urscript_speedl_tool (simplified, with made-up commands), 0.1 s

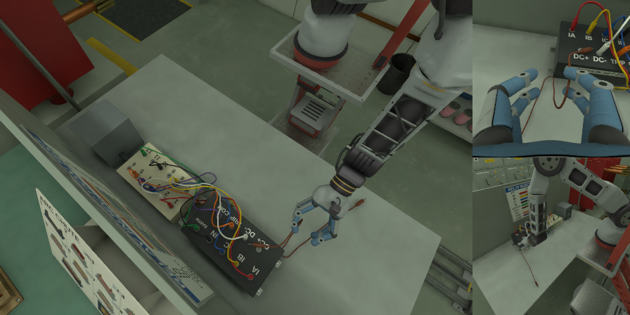R 201 681 119, -46 68 -57, -83 -11 54, 40, tips 19 -28 146, 18 28 147, -18 27 147, -18 -27 146. Base. Camera 830, 1 89 45, 100 -1 0

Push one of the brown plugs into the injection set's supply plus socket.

speedl(in_tool([0.041, 0.014, -0.029, 0.27, -0.35, -0.53]), a=5)
rq_move(174)
set_thumb([0.000, 0.000, 0.000])
set_index([0.000, 0.000, 0.000])
set_middle([0.000, 0.000, 0.000])
set_ring([0.000, 0.000, 0.000])
set_base([0.000, 0.000, 0.00])
